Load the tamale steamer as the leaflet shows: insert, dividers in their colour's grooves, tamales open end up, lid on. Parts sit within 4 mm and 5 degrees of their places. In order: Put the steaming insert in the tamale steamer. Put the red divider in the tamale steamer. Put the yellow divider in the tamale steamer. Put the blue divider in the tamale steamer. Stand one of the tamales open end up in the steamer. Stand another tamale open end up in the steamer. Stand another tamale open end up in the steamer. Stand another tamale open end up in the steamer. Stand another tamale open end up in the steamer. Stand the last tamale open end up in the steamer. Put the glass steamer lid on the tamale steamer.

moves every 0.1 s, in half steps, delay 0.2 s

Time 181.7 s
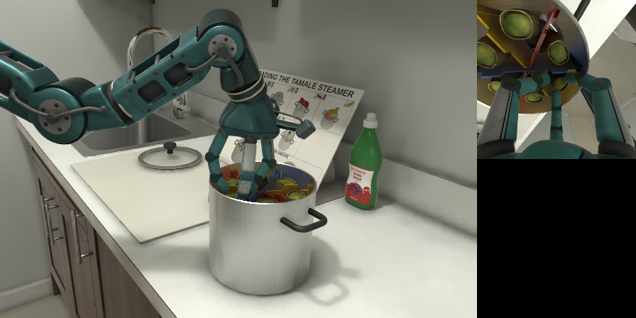C521 R503567406488599491420485442036t500476651i523513652m476514652e438536409

R473456582504484497500t500496501
R464480610502482498500i501501501
R460500622502482500500
R458510625504484499500
R458514623504486499500
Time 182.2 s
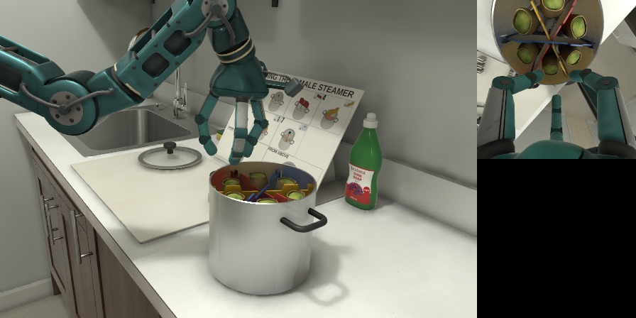C521 R497556424491599492426488434051t500466652i529517652m470517653e437538420

R457516621502486500500
R455518621502486500500
R453518621504486501500
R453520621504486501500
R455520621504486499500
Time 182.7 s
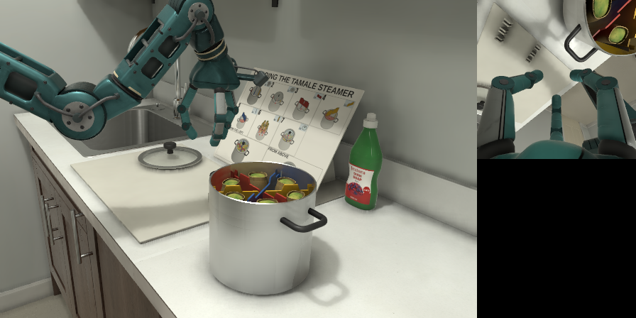C521 R486560457493599493436490424052t500466652i530517653m470517653e430545438

R453520621504486497500
R451522619504486499500
R453522619504486499500
R453522619504484497500
R453522619506484497500
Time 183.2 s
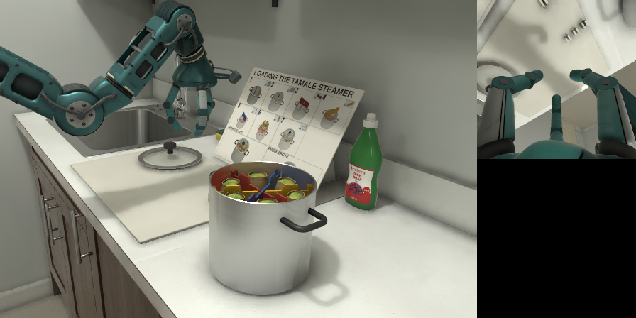C521 R473566490494600495447492416052t500466652i530517653m470517653e421547454

R451526619506486497500
R451528617506486497500
R451532615504484497500
R454538611505484495500
R460544596505484495500
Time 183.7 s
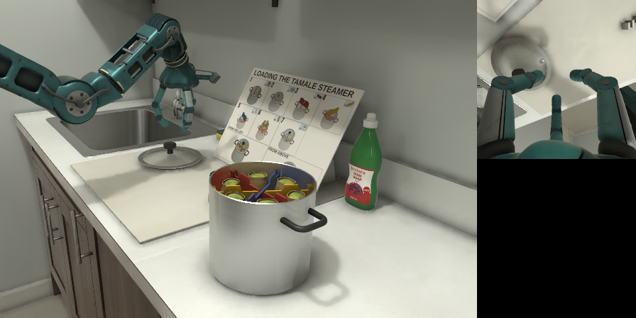C521 R461573522496600497459496409052t500466652i530517653m470517653e412544469

R468552577503484496500
R482548545503490496500
R494542515504494497500
R502526500
hold
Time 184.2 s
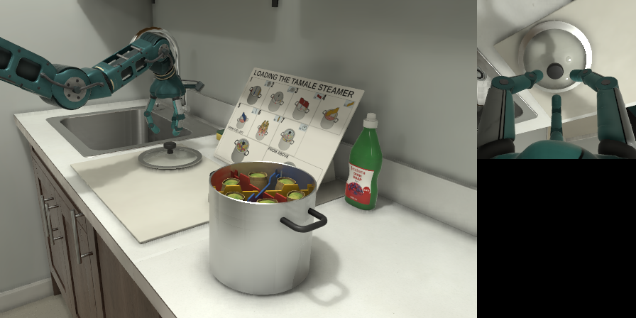C521 R452585542500600499471499404052t500466652i530517653m470517653e407543475

hold
hold
R500522500t500502500i497498500m503499500
R502544500i496498499m503498499
R502552500t500509498i488493496m511494496
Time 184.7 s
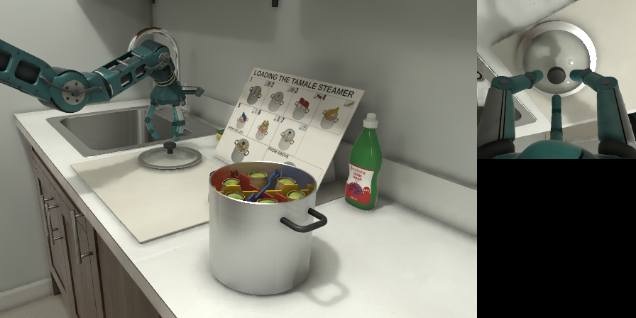C521 R453588542500600500471500404052t500466652i529517653m471517653e407543475

R502544500t500501500i498499499m501500500
R502528498t500506498i492495497m508495498
Rt500498501i504503502m497502502
R500500500
hold
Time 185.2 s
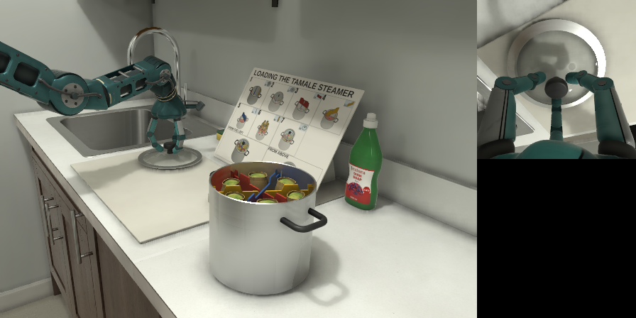C521 R453598542500600500471500404035t500472651i521512650m478513651e407545474

Rt500501501i498499501m502499501
Rt500504500i496497500m504498500
Rt500505500i495497500m505497500
Rt500505500i495497500m505497500
Rt500505500i495497500m505497500
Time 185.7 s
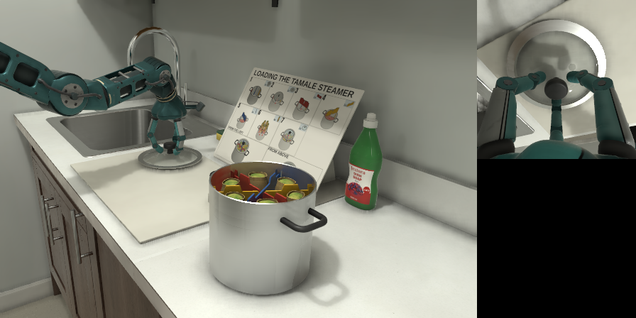C521 R453598542500600500471500404037t500473652i523513653m477513653e407545474

Rt500505500i495497500m505497500
Rt500505500i495497500m505497500
Rt500499500i495497500m501500500
Ri495497499
Rt500506497i494496496m508496496
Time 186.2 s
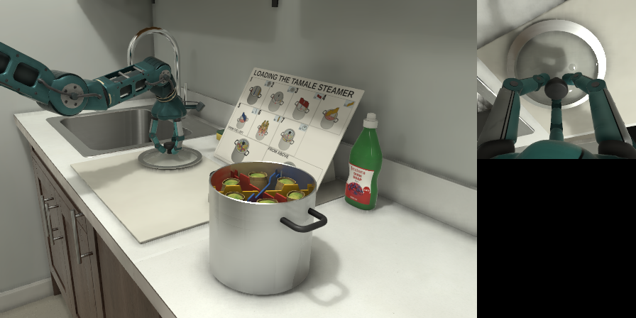C521 R453598542500600500471500404024t500479653i516509653m482510653e407545474

Rt500515494i484491490m518490490
Rt500517493i481489488m521488488
R500494500
R500474500
R500450498t500514494
